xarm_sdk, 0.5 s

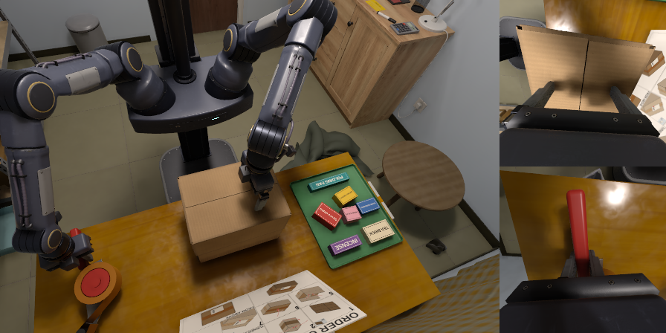R 522 -446 67, 0 0 -100, -17 99 0, 22. L 529 69 237, 0 -9 -100, 100 1 0, 109. Base. Camera 838 -96 918, -47 23 -85, 34 94 7
right.set_servo_cartesian([522.2, -446.1, 66.7, -180.0, 0.1, -170.5])
right.set_gripper_position(168)
left.set_servo_cartesian([529.5, 69.3, 236.5, 179.8, 5.0, 90.5])
left.set_gripper_position(843)
base.move(0.0, 0.0, 0.0)

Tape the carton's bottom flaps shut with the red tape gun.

right.set_servo_cartesian([538.3, -427.1, 91.1, -183.3, 7.9, -186.9])
right.set_gripper_position(1)
left.set_servo_cartesian([527.7, 69.7, 230.1, 179.9, 5.1, 90.4])
left.set_gripper_position(850)
